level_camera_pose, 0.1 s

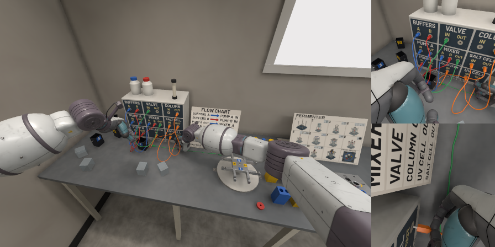R -73 685 727, -73 39 55, 35 92 -19, 0, tips 23 47 133, 28 64 136, 9 54 87. L -255 450 508, 50 86 3, 44 -23 -87, 6, tips 24 -39 133, 26 -78 135, 8 -54 92. Base. Camera 1536, 0 58 82, 100 0 0
R482671432427539555535592481000t500500500i500500500m500500500 L436612377550586503544477413006t500500500i500500500m500500500 B500500500

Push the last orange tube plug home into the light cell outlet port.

R482671432427539556535592481000t501504498i501495497 L436612377550586503544477413007m500501499
